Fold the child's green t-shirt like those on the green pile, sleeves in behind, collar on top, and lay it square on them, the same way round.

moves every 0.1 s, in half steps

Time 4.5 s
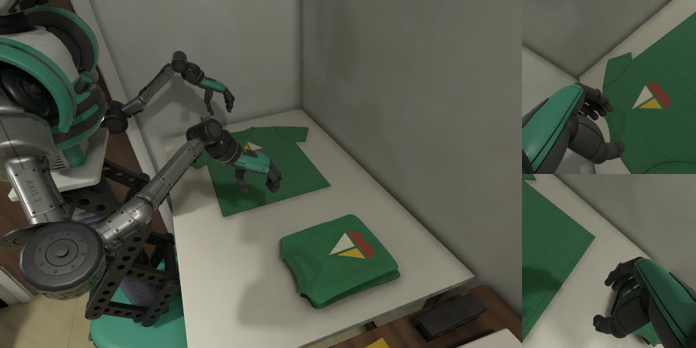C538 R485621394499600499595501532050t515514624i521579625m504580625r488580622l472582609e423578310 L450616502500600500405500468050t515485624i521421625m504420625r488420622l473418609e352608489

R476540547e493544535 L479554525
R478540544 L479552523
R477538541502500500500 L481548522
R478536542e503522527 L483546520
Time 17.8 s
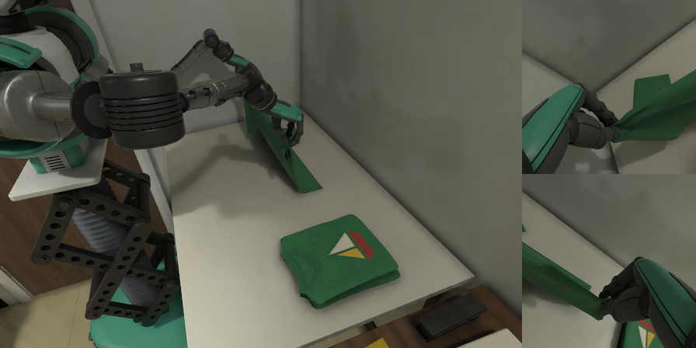C538 R508604423500600500595500532000t513539625i522551626m501551625r488547622l472549609e457534337 L476603523500600501405500468001t516464625i521448626m508448626r488453622l472451609e381596501

R498518500 L500520500
R498526500 L498528500
R498528498 L496528499
R498528498 L496528499
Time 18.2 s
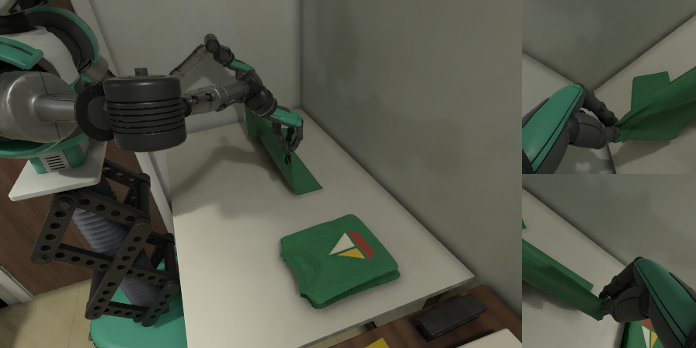C538 R508608423500600500595500532000t513539625i522551626m501551625r488547622l472549609e457536337 L476608523500600501405500468001t516464625i521448626m508448626r488453622l472451609e379597501

R494526497 L494526499
R488522496 L488524496500500498500
R481522493 L483520494501500496500
R475520491500502500500e497502492 L475518493501500494500
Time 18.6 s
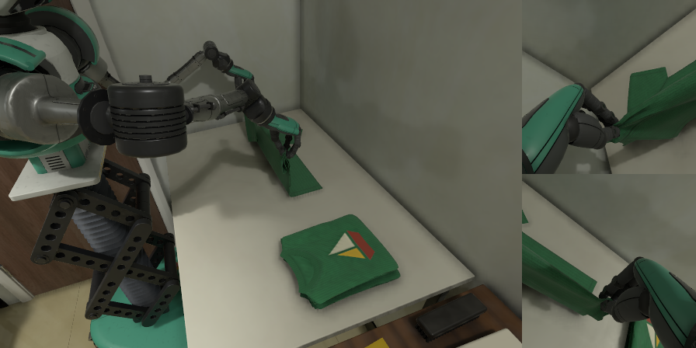C538 R506614423500600500595500532000t513539625i522551626m501551625r488547622l472549609e457538337 L474613522501600501405501468001t516464625i521448626m508448626r488453622l472451609e375600499

R467516488500504500500e496500487 L469514490503500492500
R465510487e494500483 L467510490503500492500
R463510487500502500500 L465508489503500494500
R463506487500504500500 L463506487502500496500
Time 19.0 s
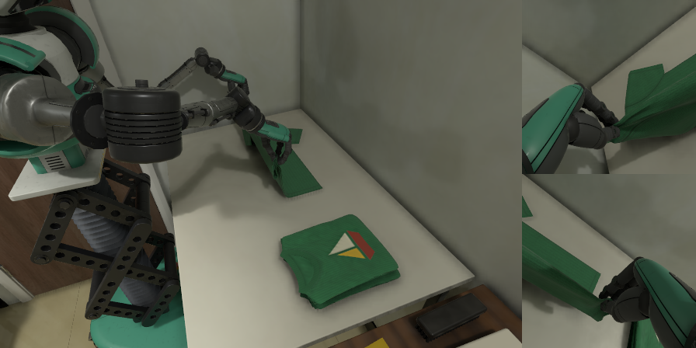C538 R499616420500600500595500530000t513539625i522551626m501551625r488547622l472549609e456539334 L468616520506600502405507468001t516463625i521448626m508448626r488453622l472451609e366603497

R461506487 L461506487501500496500
R463506487500504502500 L463506487501500496500
R465508487500504502500 L463508487501500496500
R467512490500504500500 L465512489502500496500
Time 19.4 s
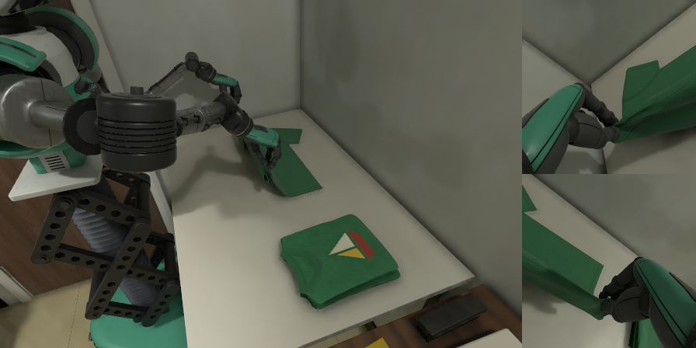C538 R491618418500600500596500527000t513539625i522551626m501551625r488547622l472549609e455540331 L461617517510599503406510468001t516463625i521448626m508448626r488453622l472451609e357605495

R469518490500504500500 L467516490502500496500
R471522490 L471520490
R473524490500504502500 L473524490500500498500
R475524491 L473524492501500496500
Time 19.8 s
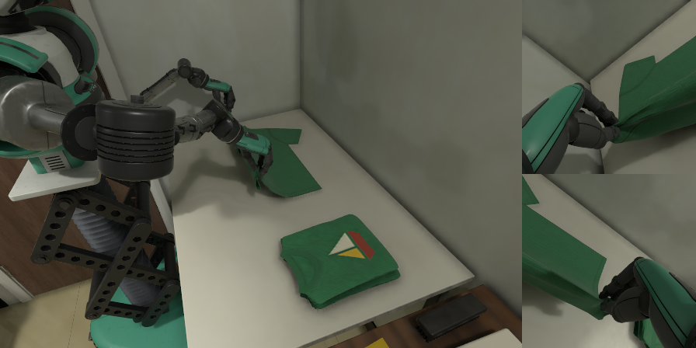C538 R486622416500600500597500525000t513539625i522551626m501551625r488547622l472549609e454542330 L455621516512599504406512468000t516463625i521448626m508448626r488453622l472451609e348607492

R477524493500502500500 L475524493
R479524493 L477522493500500498500
R481522493500502500500 L479520491502500496500
R481522493 L479518493
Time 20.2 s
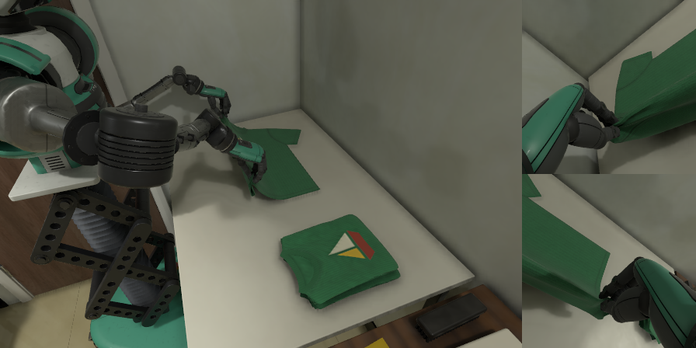C538 R481627414500600500597500523000t513539625i522551626m501551625r488547622l472549609e453544329 L450626514514599505406515469000t516463625i521448626m508448626r488453622l472451609e341607489

R485520494500502500500 L481518493
R487518494 L485516494500500498500
R488516496 L488514496
R492510497 L492508499500500498500
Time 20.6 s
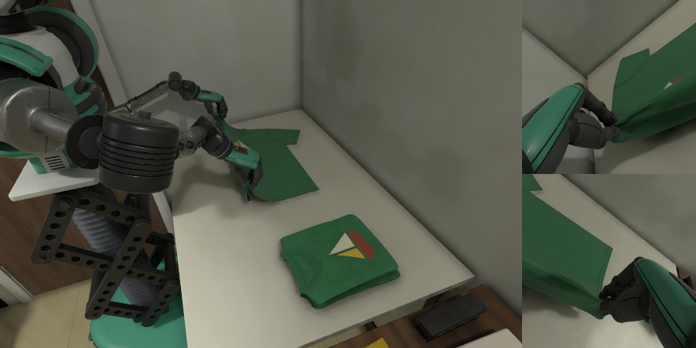C538 R478631413500600500597500522000t513539625i522551626m501551625r488547622l472549609e453547329 L447629513516599506407517469000t516463625i521448626m508448626r488453622l472451609e336607486

hold
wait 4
L500498500
R500498498
hold
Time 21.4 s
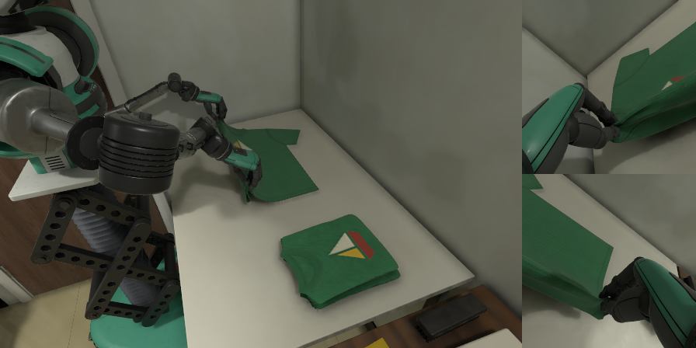C538 R478631413500600500597500523000t513539625i522551626m501551626r488547622l472549609e453547329 L446629513516599506407517469000t516463625i521448626m508448626r488453622l472451609e335607486

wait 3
L500500500
hold
R500500500
R500506500500502500500 L498506500500498498500
R500514500 L496512499
R498520500 L494516499
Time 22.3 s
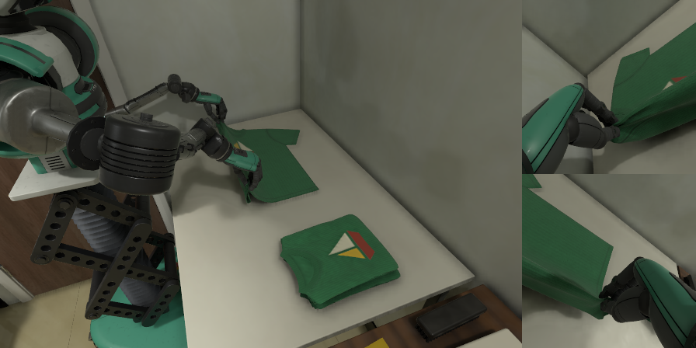C538 R478632413500600500598500522000t513539625i522551626m501551626r488547622l472549609e453547330 L446631513517598506407518468000t516463625i521448626m508448626r488453622l472451609e335607485

R496520499 L492516497
R496520499500502500500 L492518497500500498500
R496522498 L490518497
R492522497e501506506 L488518496502500498500
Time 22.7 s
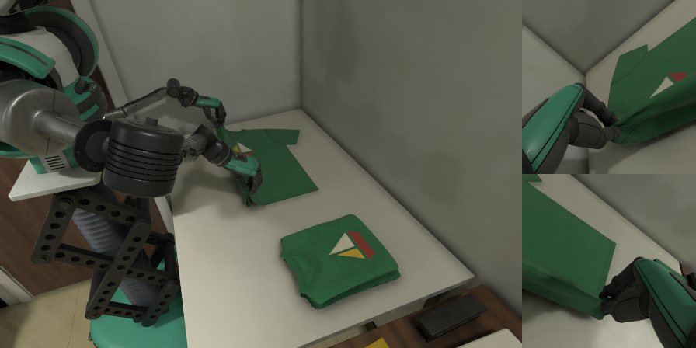C538 R477637413500600500598500521000t513539625i522551626m501551626r488547622l472549609e453550331 L445634512518598506407518468000t516463625i521448626m508448626r488453622l472451609e332606483

R491522495500502500500m504488494e501506508 L486518496502500498500
R485518494500504500500 L483520494501500496500
R479518493500504500500 L481520493501500496500
R477512493500504500500 L479516493
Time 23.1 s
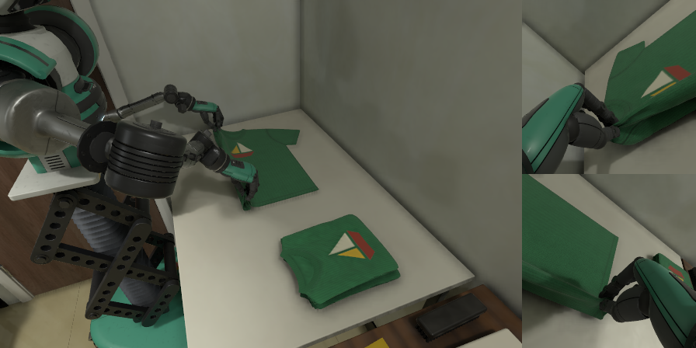C538 R474641412500600500598500519000t514539625i522551626m509552626r488547622l472549609e453551332 L441638511520598507408521468000t516463625i521448626m508448626r488453622l472451609e328605481

R475510491 L479512493502500496500
R475506491500504500500 L477512493
R473506490500504500500 L477512493502500496500
R475506491498504500500 L479512493501500496500
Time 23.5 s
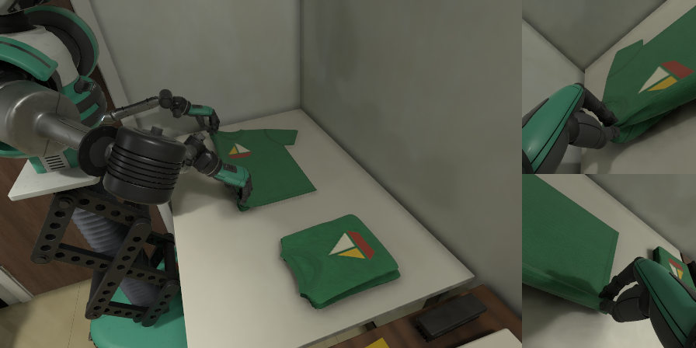C538 R469643410500600500599500516000t514539625i522551626m508552626r488547622l472549609e453553331 L437641510522597508408523468000t516463625i521448626m508448626r488453622l472451609e322603478

R477508491498504500500 L479514493501500496500
R479512493500504500500 L481516493
R479514493500504500500 L481516493502500498500
R483516494500504500500 L483516494
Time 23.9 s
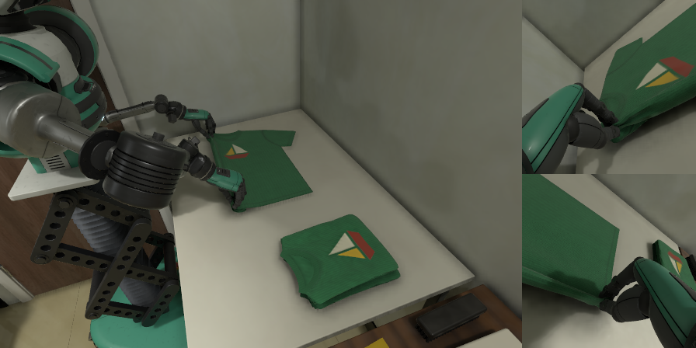C538 R465645409500600500599500514000t514539625i522551626m508552626r488547622l472549609e452555331 L433644508524597508408525469000t516463625i521448626m508448626r488453622l472451609e318602475

R485514494500504500500 L485516494500500498500
R487514494500504500500e501506506 L486516496
R486514496e505500511 L486516496
R488512496500502500500e506496513 L488514496
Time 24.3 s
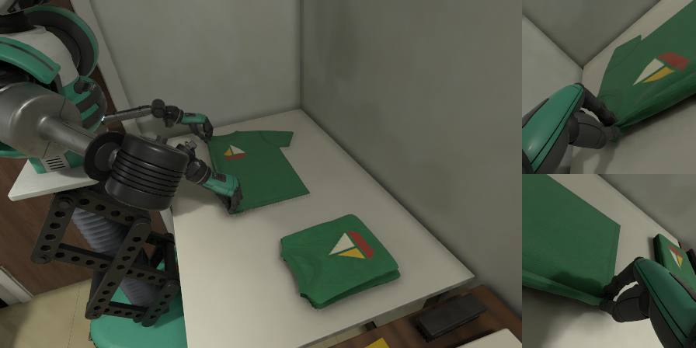C538 R462648408500600500599500511000t514539625i522551626m508552626r488547622l472549609e452557332 L430647507525597508409526469000t516463625i521448626m508448626r488453622l472451609e315600474

R492510497e506494513 L492512497
R496506498500502502500 L494506499
L498502500
hold
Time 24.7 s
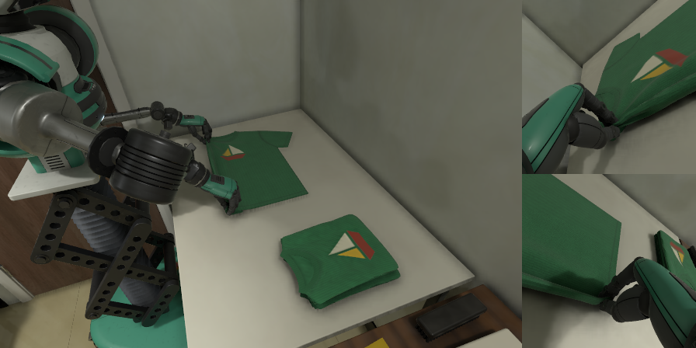C538 R461649407499600500600500510000t514539625i522551626m508552626r488547622l472549609e453556334 L429649507525597508409526469000t516463625i521448626m508448626r488453622l472451609e314600473

L500500500
hold
Rt506539479i497477489r500501500l500501500 Lt504460479i497524488m497512493
R498498500t504524489i498491496m496496496r499508501l498508501 L498498500t502475489i499511495m497503497r499491501l498492501
R496498499t501495499i499513501m496514500r499520502l498521502 Lt500504499i500490500m498489499r499475502l498479502
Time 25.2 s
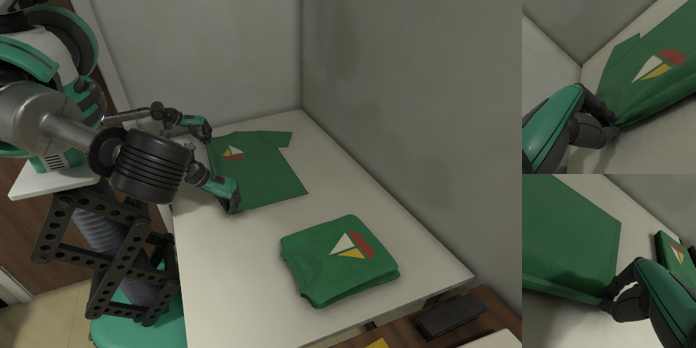C538 R461649407499600500600501510000t514539625i521551626m507552626r487549622l472551609e453556334 L429649507525597508409526469001t516463625i522447627m503447626r487451622l472449610e314600473

R496498498t501476500i500525500m497524500r499528501l500528500 L496496499500500502500t499521499i499480499m501478499r500468501l500472500
R496498498t502472500i500524499m499521499r500524499 L496496499499500504500t499526499i499477499m501480499r501478499
R496496499t500479500i500519498m499515499r501513498 L496496498497500506500t499520500i500481499m500484500r501490498
R494494499500498498500t500493499i500508499r501505498l501506499e504492502 L496496498t500508500i500491499m500492500l501494499
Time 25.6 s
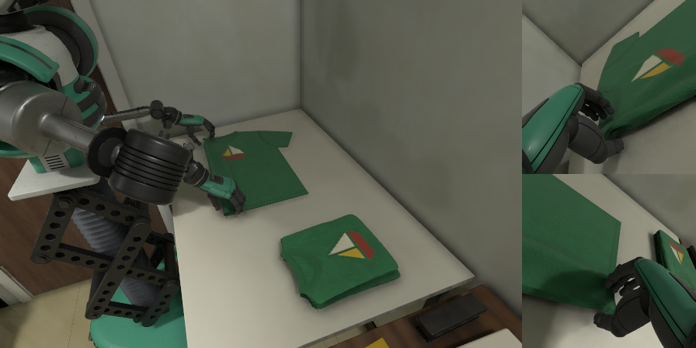C538 R460649407499600500600501510043t515517625i521575626m504574625r487577623l471578610e453556334 L428648507523597508408524469041t515482624i521426626m504427625r487421623l471423610e314600473

R494494499500496500500r501502499e505486505 L496494498499500504500i500497500
R492494497500494500500t500501500e507482505 L494494499499500506500t500499500
R494492497500494500500i500499500e506482503 L496490499497500508500
R494490499500494500500e504484501 L496490499497500508500t500499500
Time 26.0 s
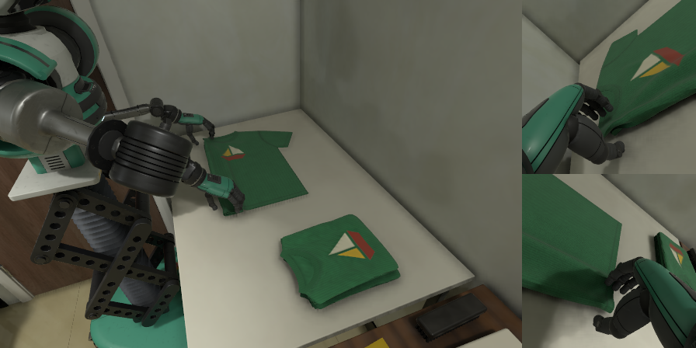C538 R459648406500600500599500513050t515514624i521580625m504579625r488580621l472582609e454553334 L427647506518598506407520468051t515486624i521420625m504421625r488420622l472418609e314600474

R496486501500494500500 L498486498497500510500
R496484499500494500500 L498484498497500510500
R498478498500494500500 L502476500497500510500
R500474500500494500500 L504472501497500510500
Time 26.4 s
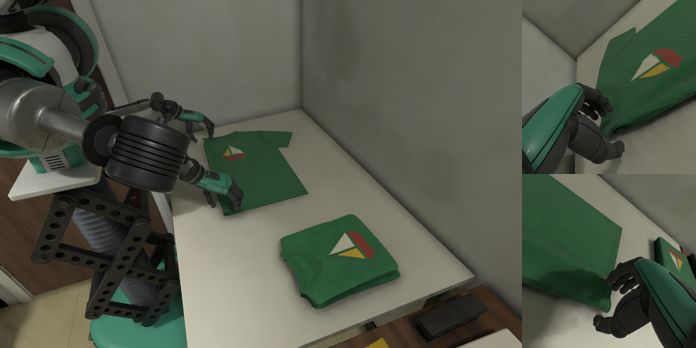C538 R458644406500600500598500517050t515514624i521579625m504579625r488580621l472582609e454550333 L426644506512599504406513468050t515486624i521420625m504421625r488420622l472418609e315600476

R504468501500494500500 L506468501497500510500
R510464503500494500500 L510464503497502510500
R519462507500494500500 L517462506497502510500
R527462510500494500500 L529460510497500508500
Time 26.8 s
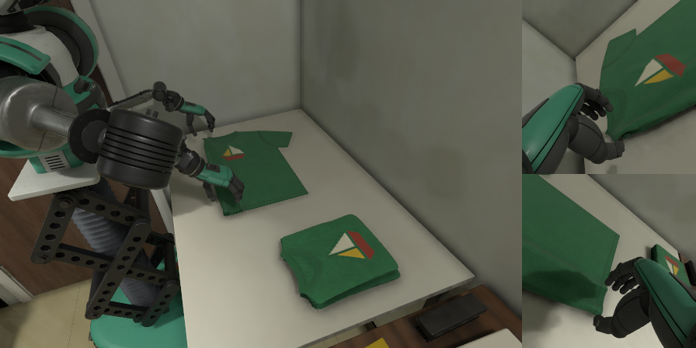C538 R460638407500600500598500522050t515514624i521579625m504579625r488580621l472582609e454545330 L428637507505600502405506468050t515486624i521420625m504421625r488420622l472418609e320602481

R539464513500494500500 L541464513497500510500
R548468516500494500500 L550470517497500510500
R556478519500494500500 L558478520
R556484519500496500500 L556486519
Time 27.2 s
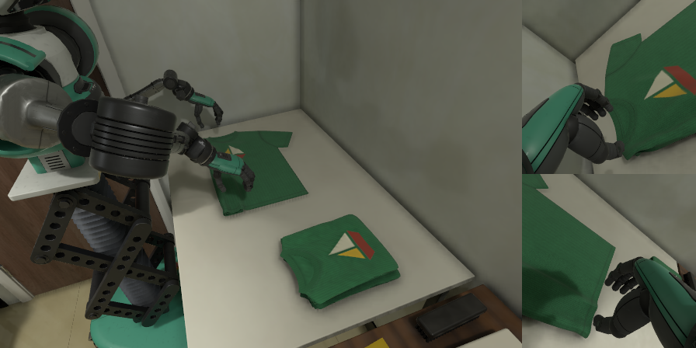C538 R468632409500600500597500525050t515514624i521579625m504579625r488580621l472582609e454541329 L436631509500600501405500468050t515486624i521420625m504421625r488420622l472418609e334605489

R535492513 L535492513
R514496504
hold
hold
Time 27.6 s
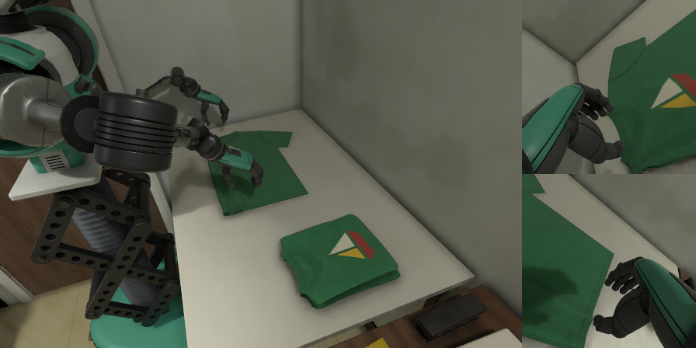C538 R474630412500600500596500527050t515514624i521579625m504579625r488580621l472582609e454540330 L442630511500600500405500468050t515486624i521420625m504421625r488420622l472418609e339606491

hold
hold
hold
R498502500
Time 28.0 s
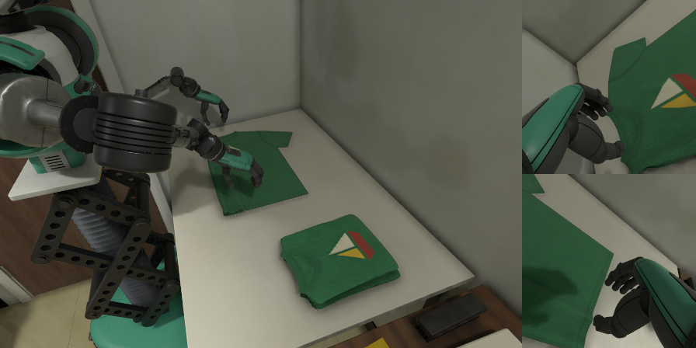C538 R474630412500600500596500527050t515514624i521579625m504579625r488580621l472582609e454540330 L442630511500600500405500468050t515486624i521420625m504421625r488420622l472418609e339606490

hold
hold
hold
Le505506491
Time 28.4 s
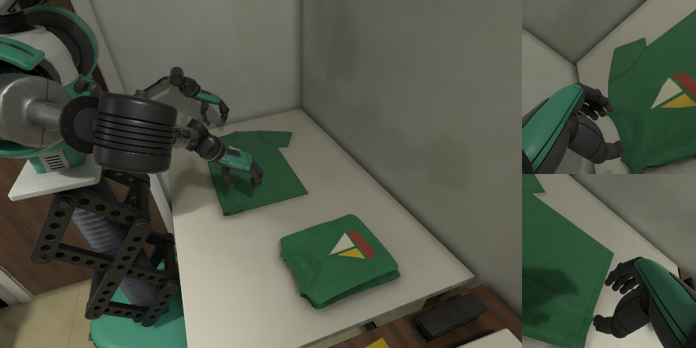C538 R473631412500600500596500526050t515514624i521579625m504579625r488580621l472582609e454540330 L442630511500600500405500468050t515486624i521420625m504421625r488420622l472418609e339606490

Le509510477
Le512512469
R500498500
hold
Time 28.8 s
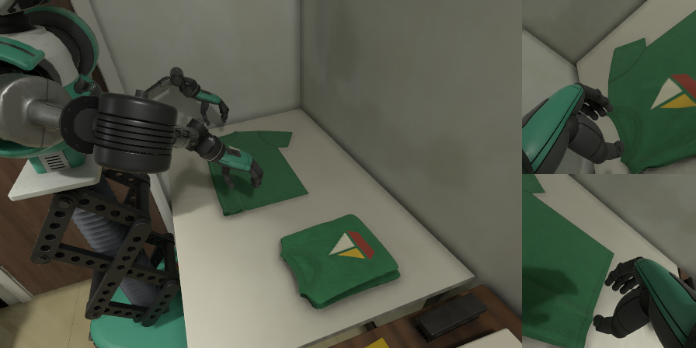C538 R474631411500600500596500526050t515514624i521579625m504579625r488580621l472582609e454540330 L442630511500600500405500468050t515486624i521420625m504421625r488420622l472418609e340607486

hold
R513500506500498500500 L516500504
R527500510500496500500 L531500508
R541502511500496500500e506490513 L543502512
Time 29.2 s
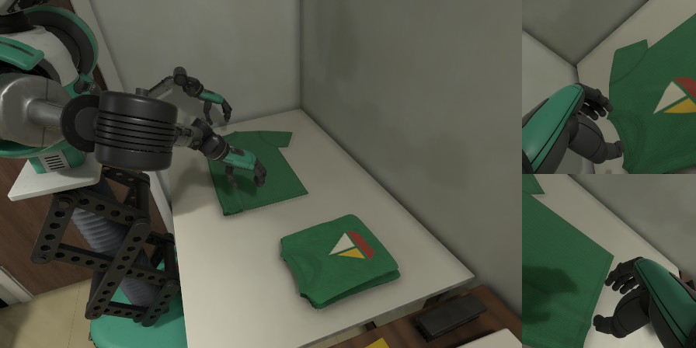C538 R477631413500600500596500528050t515514624i521579625m504579625r488580621l472582609e454540331 L446630512500600501405500468050t515486624i521420625m504421625r487420622l472418609e343608487

R545504512500494500500 L547506512
R547506514 L551508515
R549508514500496500500 L553510515
R550512517500496500500 L553512515
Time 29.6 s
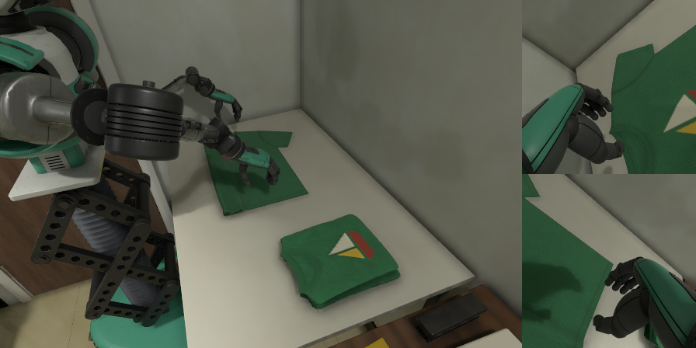C538 R487633415499600499595501531050t515514624i521579625m504579625r488580621l472582609e456539335 L456632515499600500405500468050t515486624i521420625m504421625r488420622l472418609e353608489

R553516515 L555516515
R552522517 L555522515
R553528515 L553528515
R547534514 L547536514
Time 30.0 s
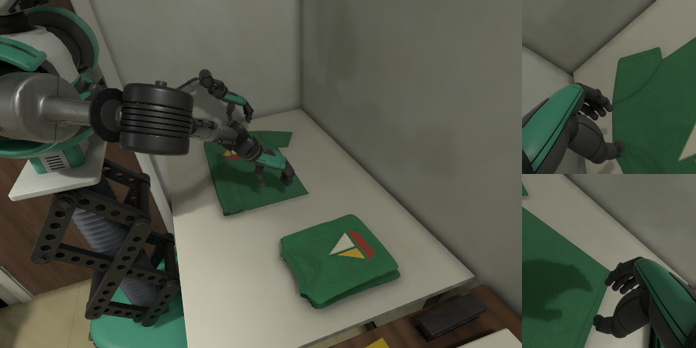C538 R497638419499600499595501532050t515514624i521579625m504579625r488580621l472582609e458541340 L467637518499600501405500468050t515486624i521420625m504421625r488420622l472418609e363606491

R541540513 L541540511498500498500
R529544510 L529542508
R519544507 L518542504
R510540503 L508540503
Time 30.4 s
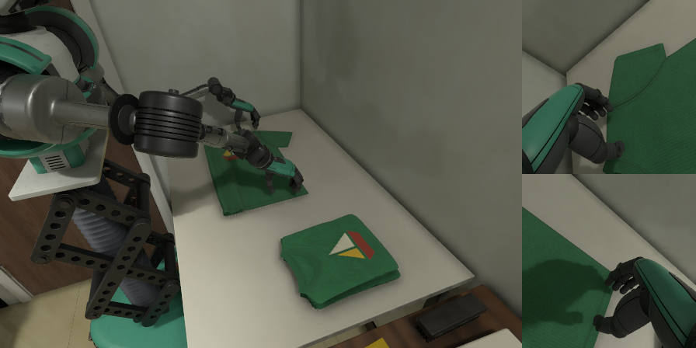C538 R503647421499600499595501532050t515514624i521579625m504579625r488580621l472582609e459547346 L473646520500600500405500468050t515486624i521420625m504421625r488420622l472418609e368605491

R504534501 L504534502
R500520500 L502520500
hold
R500500500
hold
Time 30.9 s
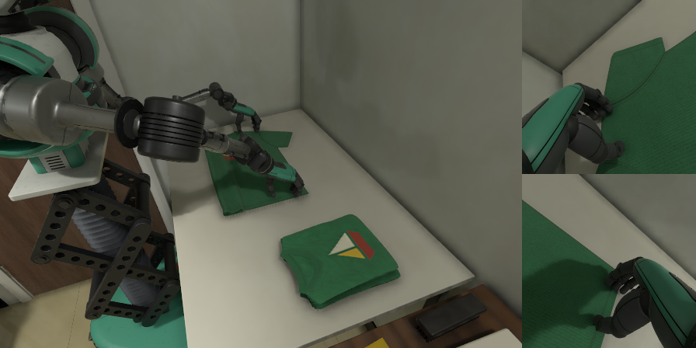C538 R503650421500600500595500532050t515514624i521579625m504579625r488580621l472582609e459550348 L473649520500600500405500468050t515486624i521420625m504421625r488420622l472418609e369605490

hold
R500502500 L500504500
R500506500 L500508500
R500508500 L500508500
R500506500 L500504500
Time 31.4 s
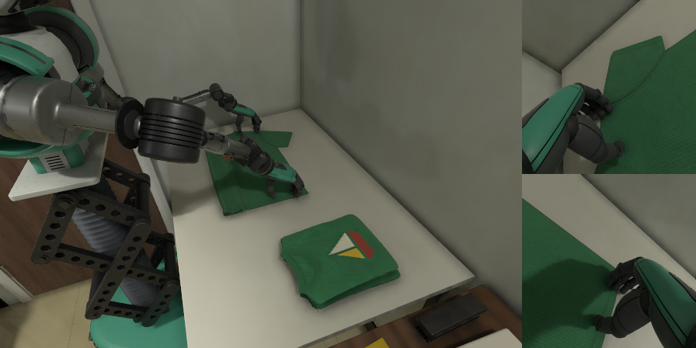C538 R503651421500600500595500532050t515514624i521579625m504579625r488580621l472582609e459550349 L473651520500600500405500468050t515486624i521420625m504421625r488420622l472418609e369605490

hold
hold
R496504499t500505500i500495500m500496500r500495500l500495500 L496504499t500495500i500505500m500504500r500505500l501505500
R494504497 L494504499
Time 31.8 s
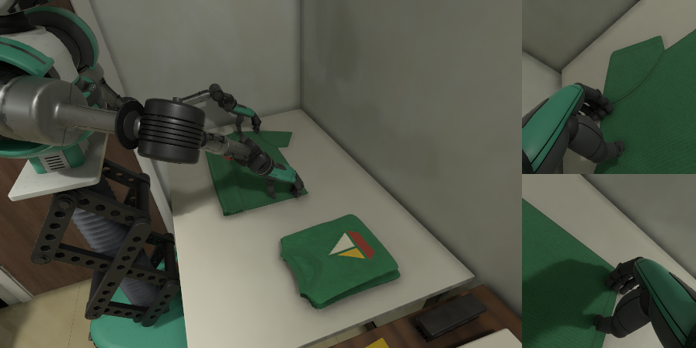C538 R503651421500600500595500532046t515516624i521577625m504577625r488577621l472579609e459551349 L473651520501600500405501468047t515484624i521422626m504423625r488423622l473421609e368606490

R492504497t500505500m500496500r500495500l501495500 L492502499t500495500i500505500m500504500r500506500l500505500
R492504497t500504500i500496500m500496500r500495500l501495500 L492504497t500496500i500505500m500504500r500506499l500505500
R492504497t500504500i500496500r500495500l500495500 L492504497t500496500i500505500m500504500r500506499
R492504497t500504500i500496500m500496500r500495500l500495500 L492504497t500496500i500506500m500504500r500506500l500505500
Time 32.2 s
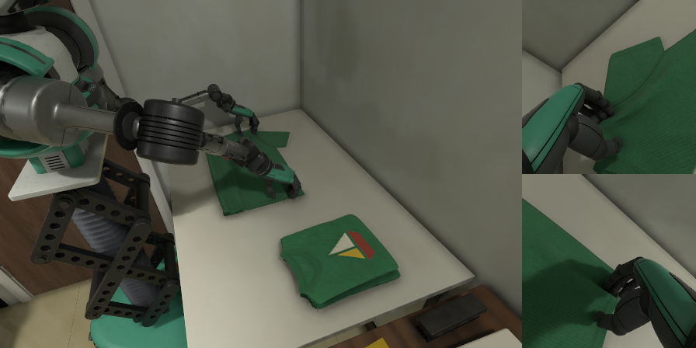C538 R502651420500600500595500532037t515521624i521572625m504572625r488571621l472573609e458551348 L472651519501600500405501468036t515478624i521427626m504428625r488430621l473427609e367606490

R490504497t500504500i500496500m500496501r500495500l500495500 L492504497t500496500i500506500m500504501l500505500
R490504497t500504500i500496500r500495500l500495500 L492504497t500496500i500506500m500504501r500505500l500505500
R493504495500500500500t500504500i500496500m500496500r500495500l500495500 L492504499t500496500i500506500m500505500r500505500l500505500
R493504495t500504500i500496500m500495500r500495500l500495500e500496498 L490504499t500496500i500506500m500506500r500505500l500505500
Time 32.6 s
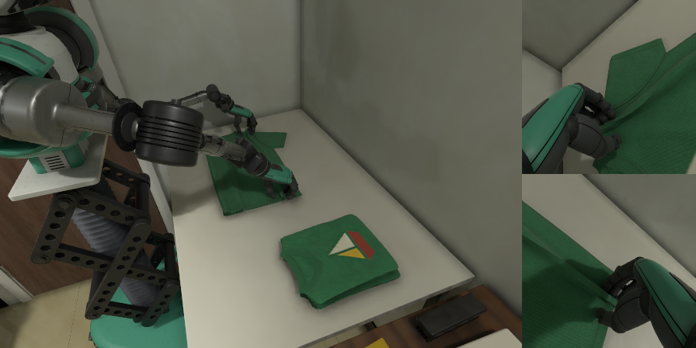C538 R500651420500600500595500532027t515526624i521568625m504568625r488565621l472567609e458551347 L470651519501600500405501468025t515474624i521434626m504433625r488436622l472433609e366606489

R493504495t500504500i500496500m500495500r500495500l500495500 L490504499t500496500i500506500m500505500r500505500l500505500
R490504497t500503500i500496500m500496500r500495500l500495500 L492504497t500496500i500507500m500505500r500505500l500505500
R492504497t500503500i500496500m500496500r500495500l500495500 L492504497t500496500i500507500m500505500r500505500l500505500
R492504497t500503500i500496500m500496500r500495500l500495500 L492504497t500496500i500507499m500505500r500505500l500505500
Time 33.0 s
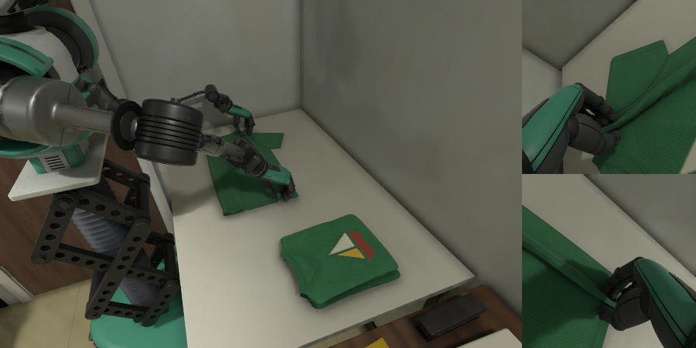C538 R499651419500600500595500532017t515531624i521563625m504562625r488558622l472560609e458550347 L469650518501600500405501468013t515469624i521442626m504440625r488442622l472440609e364607489

R492504497t500503500i500496500m500496500r500495500l500495500 L492504497t500496500i500507499m500505500r500505500l500505500
R490504497t500503500i500496500m500496500r500495500l500495500 L492504499t500496500i500506500m500505500r500505500l500506500
Rt500503500i500496500m500496500r500495500l500495500 L494504499t500496500i500505500m500505500r500506500l500506500
R496504498t500503500i500495500m500496500r500495500l501495500 L496504499t500495500i500507499m500505500r500506500l500506500
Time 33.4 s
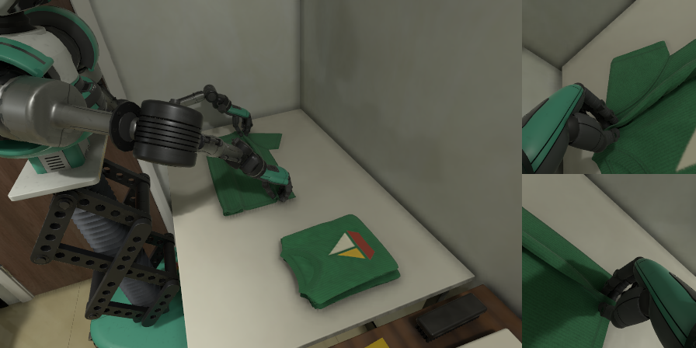C538 R498651419500600500595500532008t515535624i521558625m504557625r488552622l472554609e458550346 L468650518501600500405501468004t515465625i521447626m504446626r487449622l472447609e363607489

Rt500503500i500495500m500496500r500495500l501494500 Lt500494500i500507498m500506500r500505500l500505500
Rt500503500i500495500m500496500r500495500 Lt500493499m500506499
Rt500504500i500495500m500496500r500497500 Lt500497499i500503499m500506499
Rt500504500i500494499m500495500 Lt502482494i499510496m500505497
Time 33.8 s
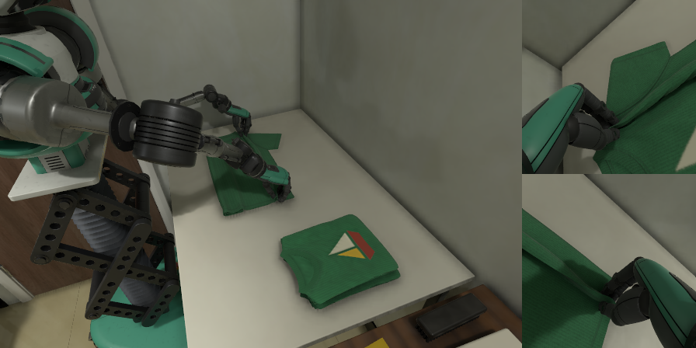C538 R498651419500600500595500532002t515536625i521554626m504553625r488547622l473549609e458550346 L468650518501600500405501468002t515466625i522449626m504450626r487453622l472451609e363607489

Rt500505500i500494499m500495500 Lt504468486i498518492m501508495
Rt500503500i500494499m500495500 Lt505458478i497523488m501510493
Rt501511497i499493498m501497499 Li497523489m501511494
Rt503527489i498485494m501493496 Lt506460479
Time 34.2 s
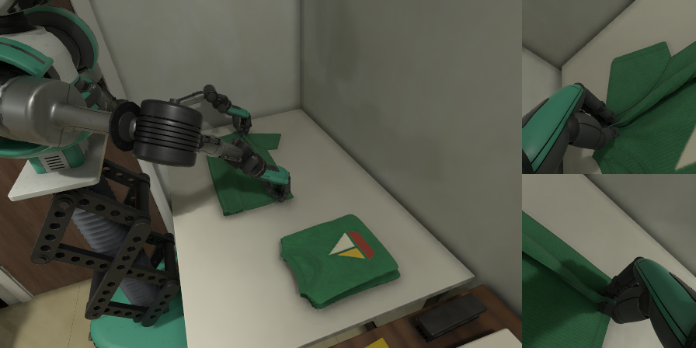C538 R498651419500600500595500532000t515536625i522551626m504550626r488547622l473549609e458550346 L468651518500600500405500468000t515463625i521448626m504449625r487453622l472451609e363607489

Rt505540480i497479490m501489494
Rt505542478i497477489m501488494
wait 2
Rt507541478
Ri497476488
Rm504488493
R500502498 L500500500
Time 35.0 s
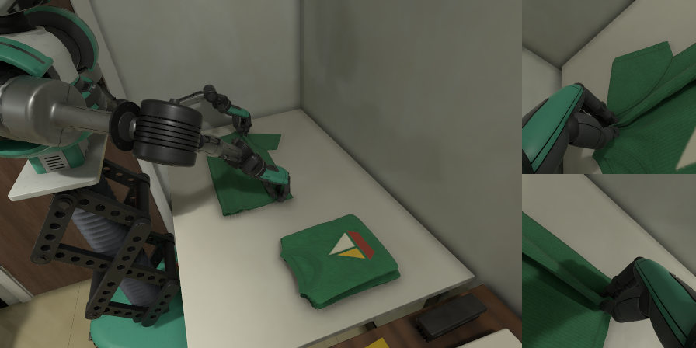C538 R498651419500600500595500532000t513538625i522551626m501550626r488547622l473549609e458550346 L468650518500600500405500468000t515463625i522448626m504449625r487453622l472451609e363607489

R499494496500500502500 L498492500500500502500
R497484496499500504500 L496484498499500504500
R495476495499500506500m504488494 L494476497499500506500
R492472497497500506500 L494470497499500506500
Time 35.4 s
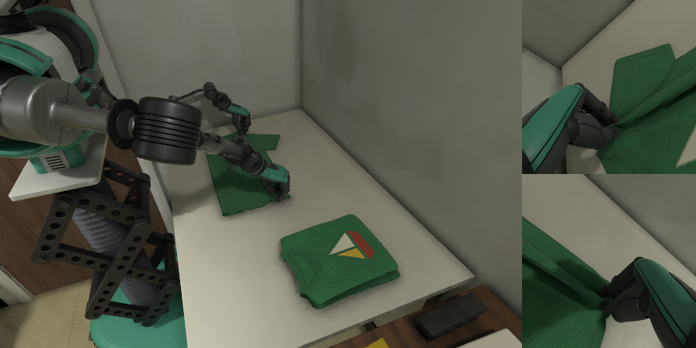C538 R497649419498600500595502532000t513539625i522551626m501550626r488547622l473549609e458548344 L467648518498600499405498468000t515463625i522448626m504449625r487453622l472451609e363607489

R492470497497500506500 L492468499497500506500
R490470497497500508500 L492468499497500508500
R490468497497500508500m504487493 L490468497497500508500
R488466496497500508500 L489466494497500508500
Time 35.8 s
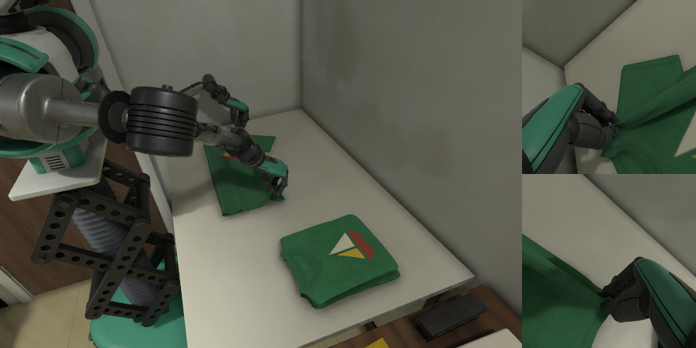C538 R495642418493600498594507532000t513539625i522551626m501550626r488547622l473549609e458543343 L465642517493600498406493468000t515463625i522448626m504449625r487453622l472451609e364606491

R485464494497500510500 L485464494497500508500
R483462494497500510500 L482462496497500510500
R481462493497500508500 L481462493497500510500
R479462493497500508500 L479462493497500508500
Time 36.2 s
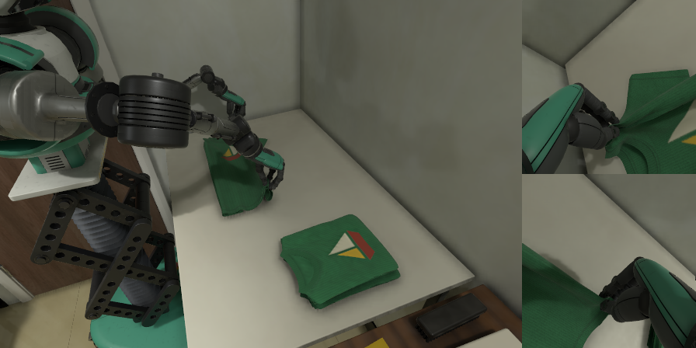C538 R491635417487599496594513532000t513539625i522551626m501550626r488547622l473549609e458538340 L461634516487599496406487468000t515463625i522448626m504449625r487453622l472451609e365605493

R479462491497500508500 L477460493497500508500
R477460491497500508500 L475460493497500508500
R473462490497500508500e494470487 L475462491497500508500
R471462492497498508500 L473464488497502508500
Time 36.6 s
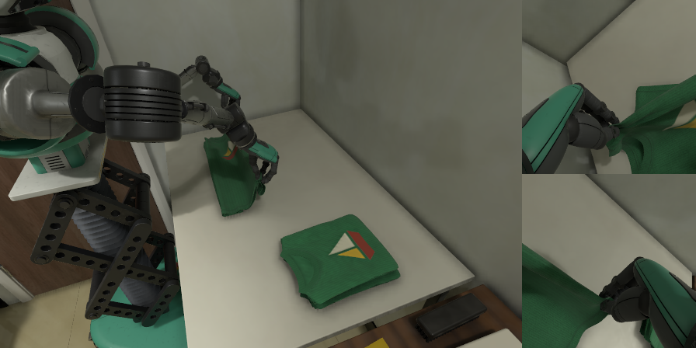C538 R486627415482598494593519531000t513539625i522551626m501550626r488547622l473549609e456533337 L456626514483598494407482468000t515463625i522448626m504449625r487453622l472451609e365605494

R469464490497500508500 L469464488499502508500
R467466488497500506500 L465464489499500508500
R463468487499500506500 L463466489497500506500
R463468487499500506500 L463468487497500506500e492504497
